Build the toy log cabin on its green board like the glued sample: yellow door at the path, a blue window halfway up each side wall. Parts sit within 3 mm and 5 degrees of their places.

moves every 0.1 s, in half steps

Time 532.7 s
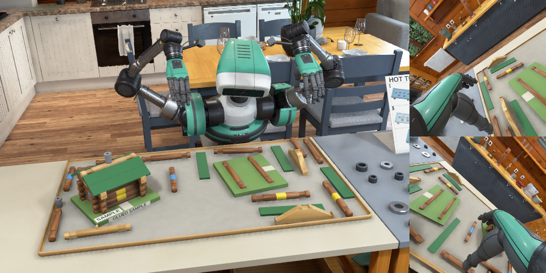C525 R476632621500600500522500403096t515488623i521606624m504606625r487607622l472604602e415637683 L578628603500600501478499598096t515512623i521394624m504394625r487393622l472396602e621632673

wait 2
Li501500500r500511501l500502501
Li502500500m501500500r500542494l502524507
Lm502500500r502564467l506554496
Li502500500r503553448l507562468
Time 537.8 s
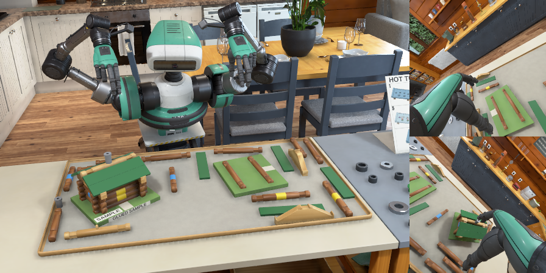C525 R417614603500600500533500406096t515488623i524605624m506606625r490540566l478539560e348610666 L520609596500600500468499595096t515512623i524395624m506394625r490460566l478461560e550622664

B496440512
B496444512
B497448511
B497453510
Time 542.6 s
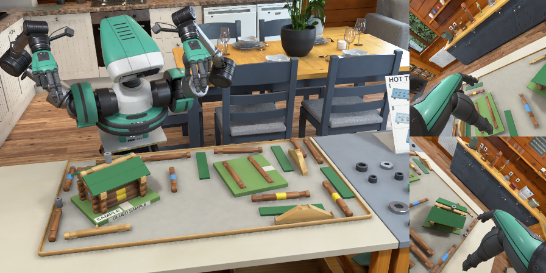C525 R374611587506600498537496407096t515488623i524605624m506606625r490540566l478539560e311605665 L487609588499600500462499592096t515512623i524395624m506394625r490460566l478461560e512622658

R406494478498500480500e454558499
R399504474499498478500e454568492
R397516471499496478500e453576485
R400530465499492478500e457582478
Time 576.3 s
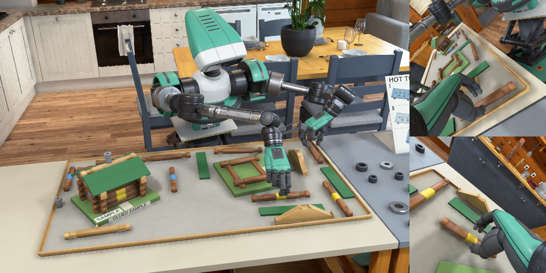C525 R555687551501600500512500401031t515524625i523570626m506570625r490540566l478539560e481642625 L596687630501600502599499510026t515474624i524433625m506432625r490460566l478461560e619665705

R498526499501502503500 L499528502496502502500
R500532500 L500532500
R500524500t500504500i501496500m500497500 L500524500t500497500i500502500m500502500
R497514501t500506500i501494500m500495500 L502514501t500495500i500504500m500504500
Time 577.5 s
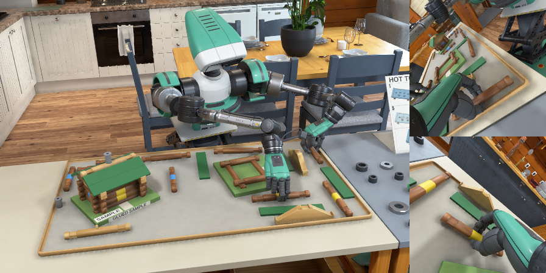C525 R555694551499600501511501401015t515532624i524561626m506562625r490540564l479539558e481645625 L596694630500600500600500509015t515467624i524437625m507437625r490460563l479461557e619668707

Rr500500497l501500497 Li499509497m499509496r500500497l501499497
R500490500m500492497r500500497 Lt501483495
R500472500l501500498 Lr500500497
R499456506500496500500r500500497l500500498 Lr500500497l500500498
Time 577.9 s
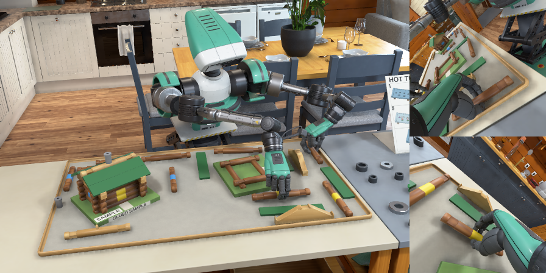C525 R555691551500600501511501401015t515532624i523561626m506562625r490540561l480539555e482645625 L596694630500600500600500509015t515468624i524438625m506438625r490460560l479460554e619668707

R497448514500486500500
R493454521500474500500r500501497l500500498 Lr500499497l500500498
R490468526500466500500e439474481
R489478531500464500500r500501498l500501498
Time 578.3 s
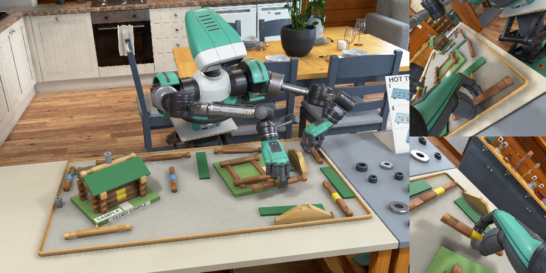C525 R554683555499600500527500404015t515532624i523561626m506562625r490541558l479539553e473640622 L596694630500600500600500509015t515468624i524438625m506438625r490459557l479460552e619668707

R490482533500462500500 Lr499499499l500499499
R490482533501462498500
R491482532503462499500r499501499l500501499
R489482531502460501500 Li498509497m500508497r500498499l500499499
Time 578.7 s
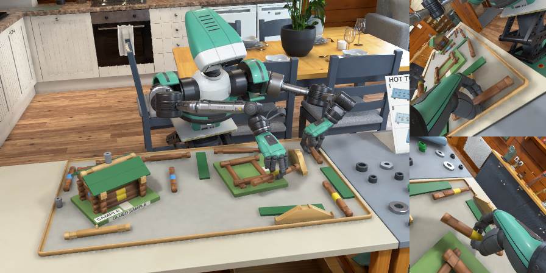C525 R551679563500600500555500416015t515532624i523561626m506562625r490542557l478541552e462638620 L596694630500600500600500509015t515468624i524438625m506438625r490459557l478459552e619668707

R491484532502460501500
R491488532500462500500r500501499l500501499
R491492532500462500500e467500497
R489494531502462501500
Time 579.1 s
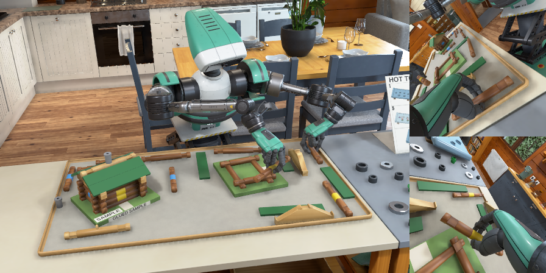C525 R549676569500600498576499435015t515532624i523561626m506562625r490543556l478542551e454639618 L596694630500600500600500509015t515468624i524438625m507437625r490457556l478458551e619668707

R489496531503462499500
R490502533503462499500
R491500532500462500500
R491500532500462500500
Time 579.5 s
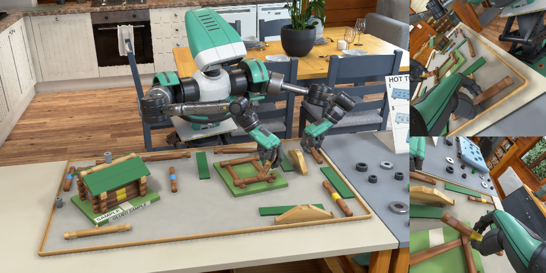C525 R547676576500600498591499458015t515532624i523561626m506562625r490543556l478542551e449641618 L596694630500600500600500509015t515468624i524438625m507437625r490457556l478458551e619668707

R491500532502462501500
R491502532502462501500
R491502532500462500500
R491504532500462500500
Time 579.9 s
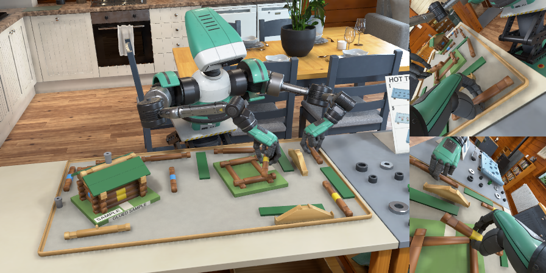C525 R546677581500600498598500481015t515532624i523561626m506562625r490543556l478542551e446645617 L596694630500600500600500509015t515468624i524438625m507437625r490457556l478458551e619668707

R489502531502462501500e497508498
R491504532502462501500e496508500
R491506532500462500500e498512499
R491508532500464500500e501514498
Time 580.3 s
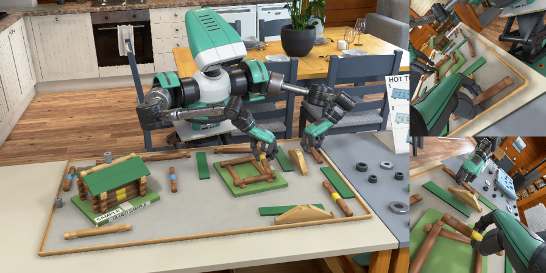C525 R544678588500600498599500512015t515532624i523561626m506562625r490543556l478542551e445647617 L596694630500600500600500509015t515468624i524438625m507437625r490457556l478458551e619668707

R491512527502468501500e500512500
R493518521502474501500
R497522514502482501500
R499520511500490500500
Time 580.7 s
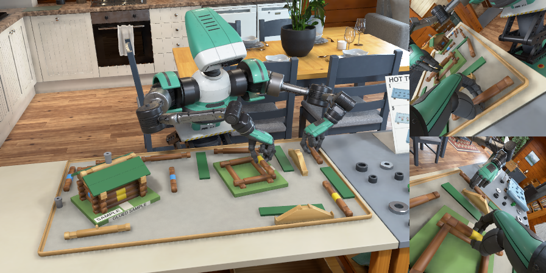C525 R542682592500600499596500528015t515532624i523561626m506562625r490543556l478542551e445650617 L596694630500600500600500509015t515468624i524438625m507437625r490457556l478458551e619668707

R500510504500496500500
hold
hold
hold
R499500502500502500500
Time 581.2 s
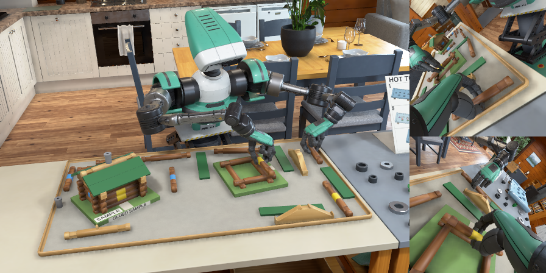C525 R542683593500600498596500529015t515532624i523561626m506562625r490543556l478542551e445650617 L596694630500600500600500509015t515468624i524438625m507437625r490457556l478458551e619668707

R497504501499502502500 Lt503483494
R497508501499502502500
R499508502
R499510502
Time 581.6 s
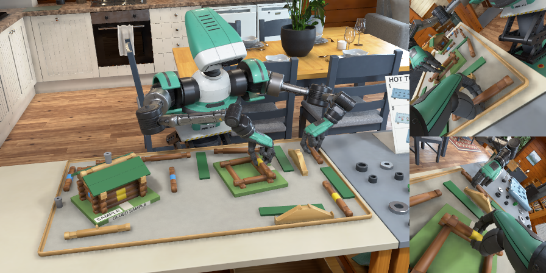C525 R542684593500600498596501528015t515532624i523561626m506562625r490543556l478542551e445651617 L596694630500600500600500509015t516468624i524438625m507438625r490457556l478458551e619668707

R499510502
R499510502
R500508500
hold
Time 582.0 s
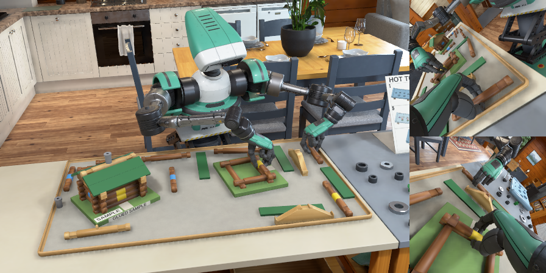C525 R542686593500600498596501527015t515532624i523561626m506562625r490543556l478542551e444652617 L596694630500600500600500509015t516468624i524438625m507438625r490457556l478458551e619668707

hold
R499500502
hold
Rt503515495i499492497m499493497
Rt501505499i500497499m500498499
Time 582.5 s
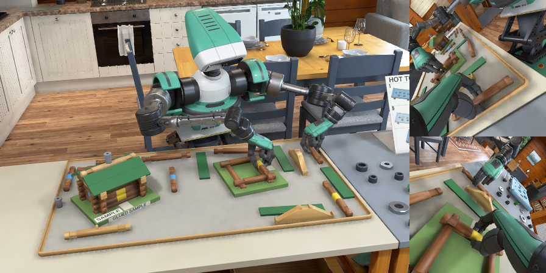C525 R542686593500600498596501528015t515532624i523561626m506562625r490543556l478542551e444652617 L596694630500600500600500509015t516468624i524438625m507438625r490457556l478458551e619668707

R500502500t500499500i500501500m500501500 L500496500
Rt500499500i500501500 L500482500
Rt500498500i500502500m500502500 L497462498
R500496500t500498500i500503500m500503500 L483444493
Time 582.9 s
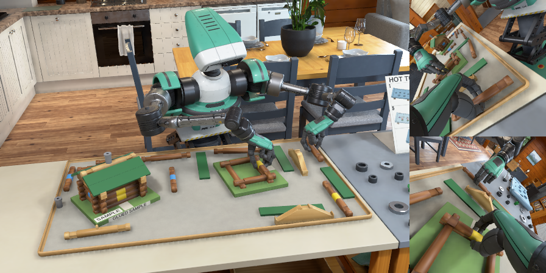C525 R542687593500600498596501528018t515530625i524563626m506563625r490543556l478542551e444652617 L596692630500600500600500509015t516468624i524438625m507438625r490457556l478458551e619667706

R500490500t500495500i500506500m500506500r500499502l500499501 L468432484500498500500
R497474501t500494500i500506500r500497503l501497503 L447430472500496500500
R493460500t500496500r500498506l500499504 L430432462500494500500
R469450498500502500500r500499504l501499503 L417444455500494500500e474470441
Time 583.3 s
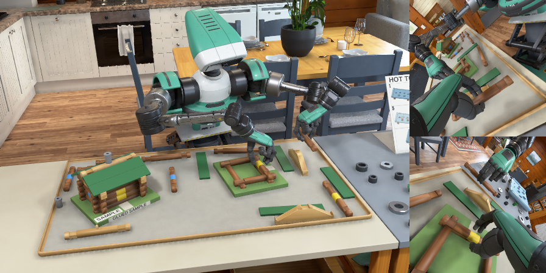C525 R542682593500600498596501528030t515524625i524569626m506569625r490540559l478540553e444651617 L586677624500600500599500512015t516468624i524438625m507438625r490457556l478458551e616663698

R443448495500504500500r500500503l501500506 L412456452500494500500
R413458492500506500500r500500502l501499504e427486511 L407474449500494500500
R395476491501506498500r500500502l500500504e411494518 L404488447500494500500
R384492489503506499500r500500502l500500502e408504524 L402496446498494499500
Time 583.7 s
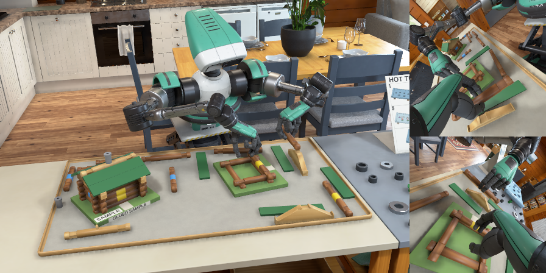C525 R526674591500600498597500524031t515524625i524570626m506570625r490540563l479539558e431648619 L567671613500600501599500516015t516468624i524438625m507438625r490457556l478458551e609658686

R382500488502506501500r500500502e411508530 L402498446497494501500t501483494
R384508489502504501500r500500502e412512537 L404506447499492502500
R384510489502504501500r500500502 L405510445499492502500
R384516489502506501500 L405512445498494499500
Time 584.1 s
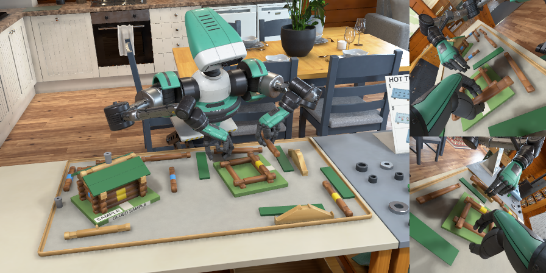C525 R502675589500600498598500520031t515524625i524570626m506570625r490540565l479539560e412650627 L547672602500600502598500521015t515468624i523438625m507438625r490457556l478458551e598657674

R384520489502506501500 L405514445498494499500
R386524490503506499500 L405520448497492501500
R390526490501506498500 L409528450497492501500
R402524490500504500500 L420532454e436496470
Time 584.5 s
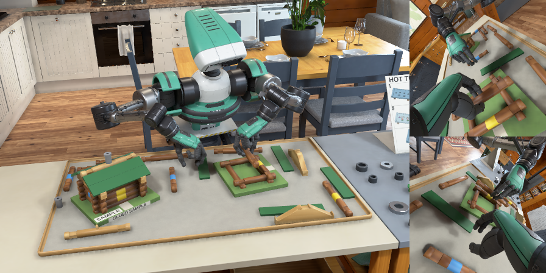C525 R481679587501600499599499516031t515524625i524570626m506570625r490540566l479539560e398653637 L530675593500600501597500525015t515468624i523438625m507438625r490457556l478458551e583656665

R417524492502504501500 L434536462499496502500e446498478
R443528495 L458534473
R467528497 L478532485
R488518500 L493520496498498499500
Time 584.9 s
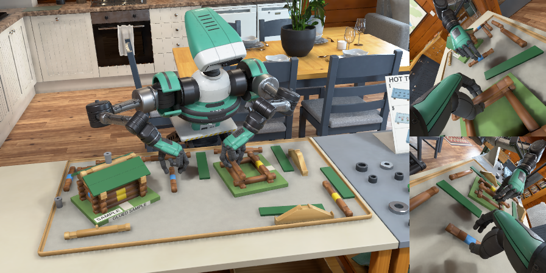C525 R465686585501600499599499514031t515524625i524570626m506570625r490540566l479539560e392654643 L517683586499600501596500527015t515468624i523438625m507438625r490457556l478458551e574656662

hold
hold
L500498500
hold
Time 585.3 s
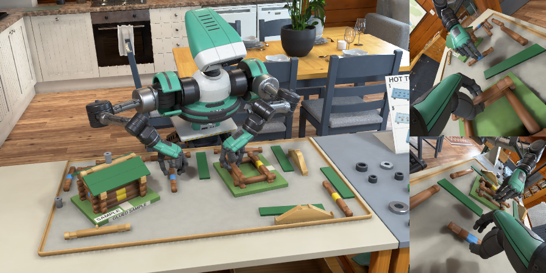C525 R465686585501600499599499514031t515524625i524570626m506570625r490540566l479539560e392654644 L517684585500600501596500528015t515468624i523438625m507438625r490457556l478458551e574656662

hold
R501512498 L502502501
R500526496 L504504500500498500500
R499530497 L503508499
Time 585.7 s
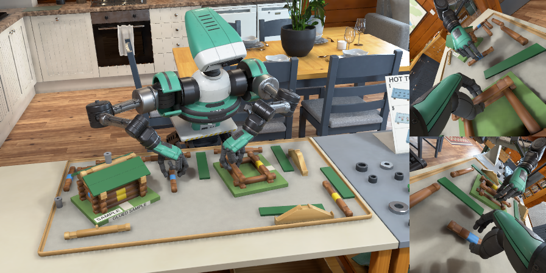C525 R465689584501600499599500514031t515524625i524570626m506570625r490540566l479539560e392655644 L517684585500600501596500528015t515468624i523438625m507438625r490457556l478458551e574657662

R500522500498500499500t500504500i500496500m500497500 L500510500
R499514502t500506500i500494500m500495500 L499510502
R500508500t500506500i500494500m500495500 L501510503
Rt500506500i500494500m500495500 L499508502
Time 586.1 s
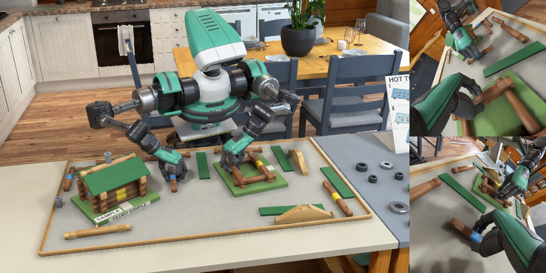C525 R465693584501600499599499514023t515528625i524566626m506566625r490540566l479539560e392655644 L517686585500600501596500529015t515468624i523438625m507438625r490457556l478458551e575658662

R502502501t500505500i500494500m500495500 L499508502
Rt500501500i500494500m500495500
Ri500499499m500497500 L500502500
Rt501510497i499495498m500497498r500500499l500500499
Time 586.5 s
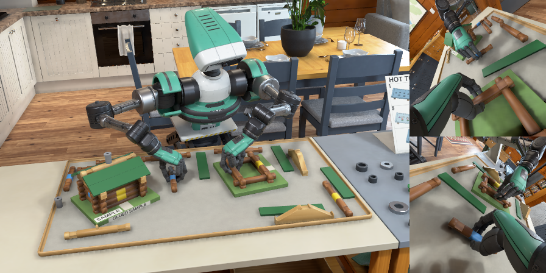C525 R465693584501600499599499514017t514529625i524561626m506561626r490540566l479539560e392655644 L517688585500600501596500529015t515468624i523438625m507438625r490457556l478458551e575659662

Rt502518494i498493497m500495497r500500497l500500497
Rt503523492i498490497m499493496l501500497
Rt502521493m499492497r500500497
R500490500i498489497r500500497l501501498 Lt501491498i500505499m499504499
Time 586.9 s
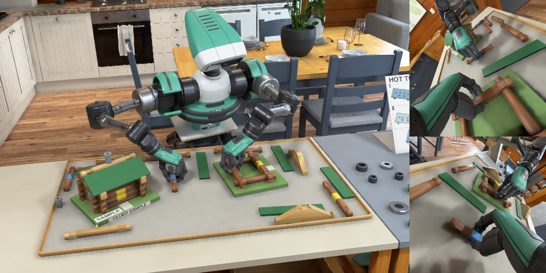C525 R465693584501600499599499514015t515532624i524562626m506562625r490540563l479539557e392655644 L517688585500600501596500529015t515468624i523438625m507438625r490457556l478458551e575659662

R500472500t502519494l501500498 L500502500t500501500i500501500m500501500
R510456499500506500500m500491496r500500497l500500498 L500500500i500499500m500499500
R525446496500514500500t503519494r500500497l500500498 L502496501t500501500i500498500m500498500
R541450493500522500500e510486487 L502486501t500501500i500497500m500497500
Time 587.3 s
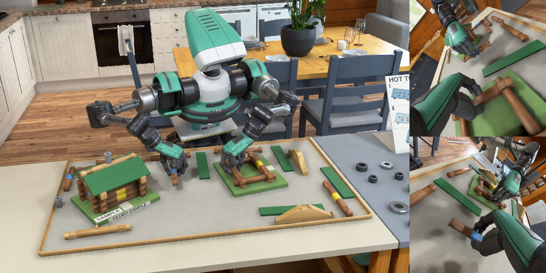C525 R467686584501600499600499509015t514532624i523561626m506562625r490540560l479540554e393654643 L517687585500600501596500529019t515470624i524436625m506436625r490457556l478458551e575659662

R553460491500530500500i499489496r500501497l500501498 L501468503t500502500i500497500m500497500
R561470491500536500500 L512456511500496500500t500506500i500495500m500495500r500501504l500501503
R563474490500538500500 L533446526498490499500e545478519
R565474491499536502500r500501499l500501499 L559452545498482499500t500505500i500497500m500497500r500502507l501502506
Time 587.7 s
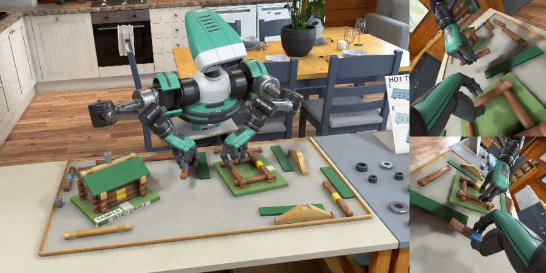C525 R477679582501600499599499489015t514532624i524561626m507562625r490541557l479541552e396652639 L519681587500600501595500531026t515473624i524432625m506432625r490458558l478459552e579656663

R566474489499536502500 L576460560500476500500m500498500r500500504l500501503
R566480489498536499500 L589476567502474501500i500499500m500499500r500499503l500500503
R564480488498538499500r499501499l500501499 L591482566502472501500r500500502l500500502
R563480490498538499500 L592486569502472501500r500500502e588506576
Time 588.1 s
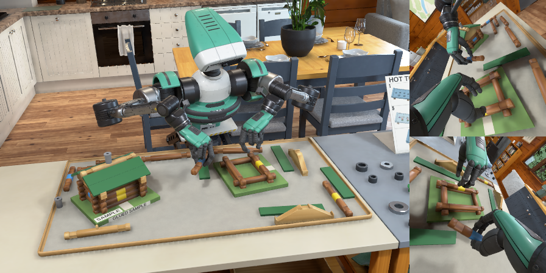C525 R492674579500600499592500460015t514531624i524561626m507562625r490542557l478542551e403649633 L537673600500600500587500549032t515477624i524430625m506430625r490458563l478460557e599658676

R563484490500538500500 L590488572503472499500e581502583
R565490491500536500500 L592492573501472498500r500501501l501500501e572502587
R563496490500536500500 L593496571500472500500r500501501e564504594
R563500490498538499500 L594500570502472501500e556504599
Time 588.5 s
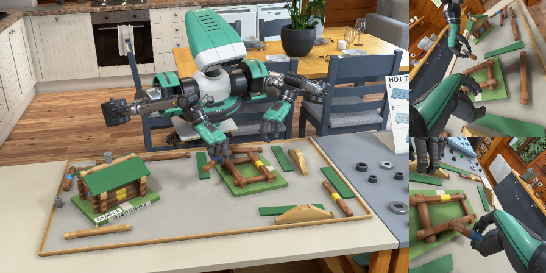C525 R506672577500600500578500438015t514531624i524561626m507562625r490542556l478542551e413646627 L556671615501600499576500565032t515477624i524430625m506430625r490459565l479460558e614658694

R563502490498538499500 L592502569503472499500r500501501l500501501
R563504490500536500500 L592506569503472499500
R564506488500536500500 L592508569502472501500
R566508489500536500500 L587510566500474500500
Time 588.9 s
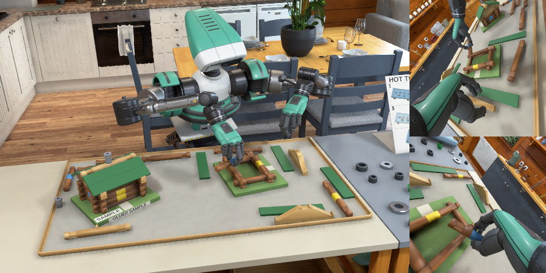C525 R517673575500600501562500422015t514531624i524561626m507562625r490542556l478542551e425644621 L572672627501600500563500578032t515477624i524430625m506430625r490460566l478461559e623659716

R563510490497538501500 L576512560501478498500
R558514492497536501500 L558516544503484499500
R551518492500530500500 L537522528502490501500
R541522493500524500500 L518520513500494500500
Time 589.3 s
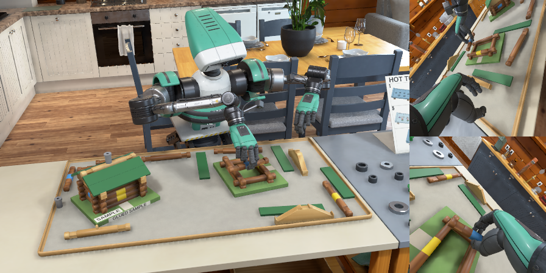C525 R530676573500600500540500408015t514531624i524561626m507562625r490542556l478542551e440642618 L587675638501600500551500586032t515477624i524430625m506430625r490460566l478461559e625658733

R528524495500516500500
R515520497498510499500
Rt504520493r500501500
hold
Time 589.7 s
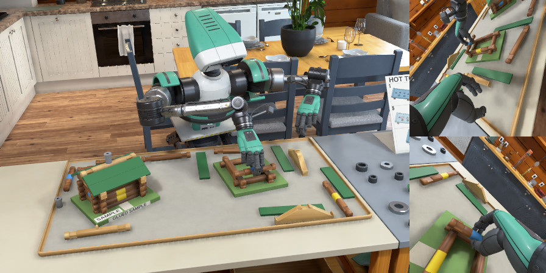C525 R535680572500600501529501404015t514531624i524561626m507562625r490542556l478542551e445643618 L588677639501600500549500587032t515477624i524430625m506430625r490460566l478461559e625658734

R499498502
hold
R499500502
R499502502497502498500e495494501
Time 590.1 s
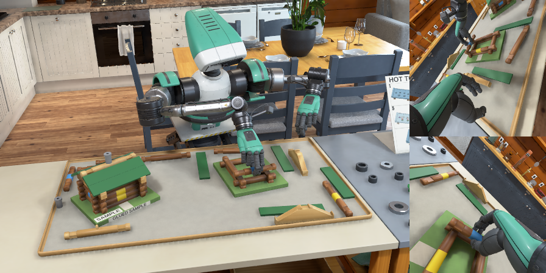C525 R535680573500600500530500404015t515532624i524561626m507562625r490543556l478542551e445643618 L588677639501600500549500587032t515477624i524430625m506430625r490460566l478461559e625658734

R498504503495504497500
R497502501
R499506502
R500508500
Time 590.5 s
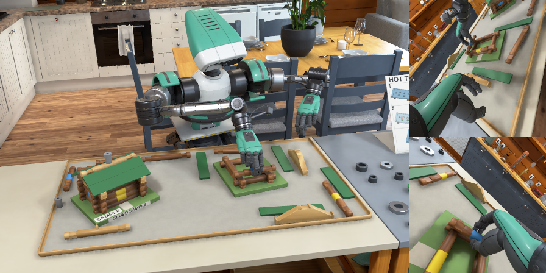C525 R535681573502600498528498404015t515532624i524561626m507562625r490543556l478542551e444643618 L588677639501600500549500587032t515477624i524430625m506430625r490460566l478461559e625657734

R500510500
R500510500
R500510500
R500510500
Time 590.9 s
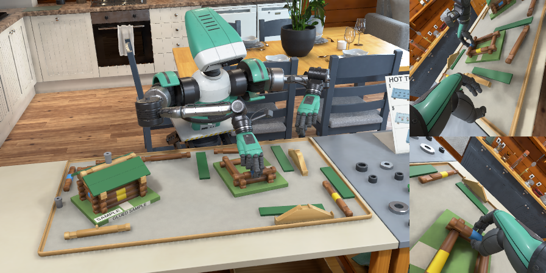C525 R535684573502600498528498404015t515532624i524561626m507562625r490543556l478542551e444644618 L588677639501600500549500587032t515477624i524430625m506430625r490460566l478461559e625657734

R500508500
hold
R499500502
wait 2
R500502500t502510497i499494498m500496498
Rt499500500i500499500m500499500
Rt500499500i500501500m500501500
Rt500499500i500502500m500502500
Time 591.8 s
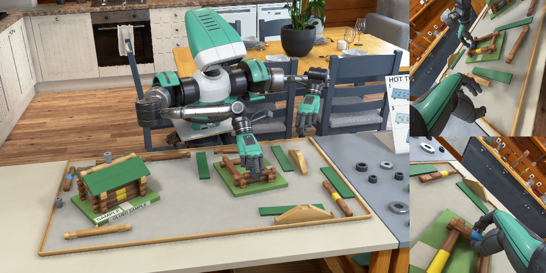C525 R535684573502600498528498404017t515530625i525562626m507562625r490543556l478542551e444644618 L588677639501600500549500587032t515477624i524430625m506430625r490460566l478461559e625657734

R500498500t500499500i500502500m500503500
R499490502t500498500i500503500m500503500
R499474502t500493500i500508500m500507500r500500503l501498502
R495462501t500494500m500505500r500499504l500499502
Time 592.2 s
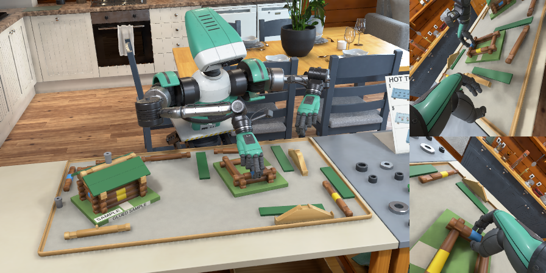C525 R535683573502600498528498404022t515528625i525565626m507565625r490543556l478542551e444644618 L588677639501600500549500587032t515477624i524430625m506430625r490460566l478461559e625657734

R473454503500494500500i499505500r500497505l500499504
R445452508502486501500t500502500i499498500m500498500r500498506l500499503
R418454511502480501500r500500504l501498504e415490516 L499500502
R401462512500476500500r500501503l501498503e398494525
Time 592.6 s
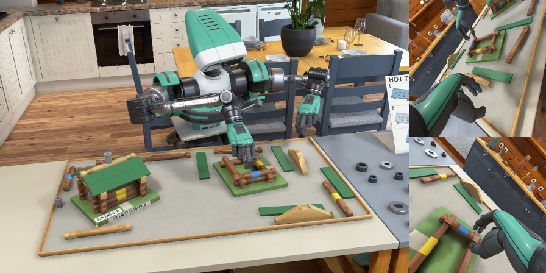C525 R525673574501600498536498407028t515525625i524568626m507568625r490540563l478540556e434641619 L588678639501600500549500587032t515477624i524430625m506430625r490460566l478461559e625658734

R394464513500474500500r500500502l501499504
R394466513502474501500l500500502
R394466513502474501500r500500501l500500502
R395468514502472501500r500500501
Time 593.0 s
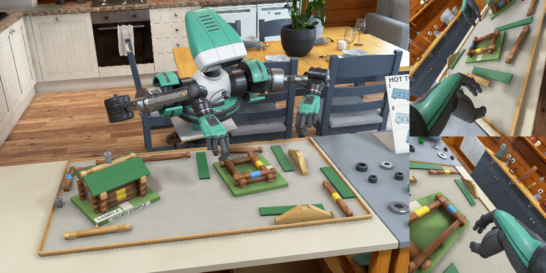C525 R503666576501600498552498415026t515526625i524567626m507567625r490541565l478539559e413643627 L588678639501600500549500587032t515477624i524430625m506430625r490460566l478461559e625658735

R394468513502472501500
R393468515502472501500
R393470515502474501500
R394470513502474501500
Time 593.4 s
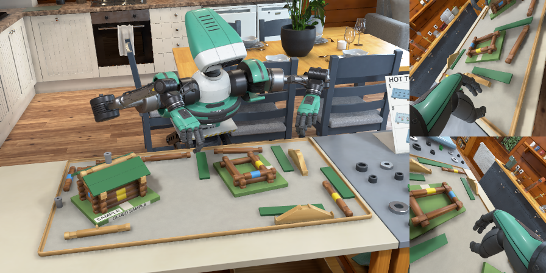C525 R481660579501600498568498426026t515526625i524567626m507567625r490541566l478539560e398646638 L588678639501600500549500587032t515477624i524430625m506430625r490460566l478461559e625658735

R392472512502472501500
R392472512502472501500
R391474514502474501500
R391474514502474501500
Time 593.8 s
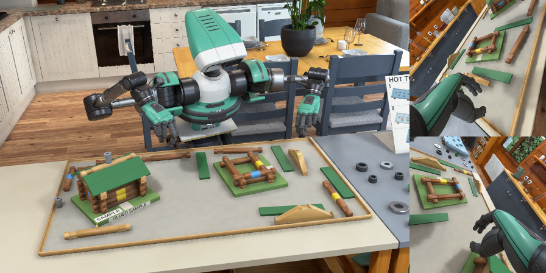C525 R459654582501600498580498441026t515526625i524567626m507567625r490541566l478539560e389648648 L588678639501600500549500587032t515477624i524430625m506430625r490460566l478461559e625658734

R391476514502472501500
R392478512502472501500
R392482512502472501500
R391488514502472501500
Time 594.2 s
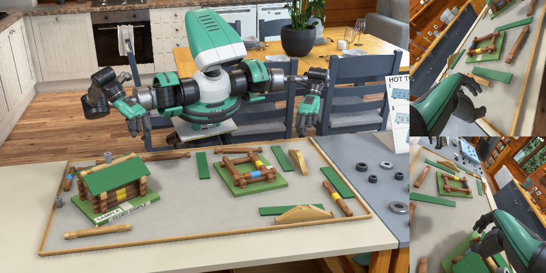C525 R437650584501600498590498457026t515526625i524567626m507567625r490541566l478539560e385650654 L588678639501600500549500587032t515477624i524430625m506430625r490460566l478461559e625658734

R391502514501474503500
R394520513501474503500
R396536512503474502500
R401546512502474501500
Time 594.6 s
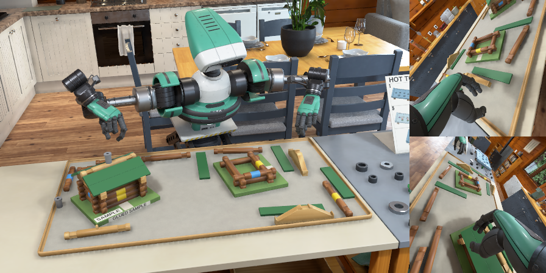C525 R415653587500600498597499475026t515526625i524567626m507567625r490541566l478539560e383650658 L588678639501600500549500587032t515477624i524430625m506430625r490460566l478461559e625658734

R403554512501476503500
R406558511501478503500
R409562510502478501500
R415562511502478501500
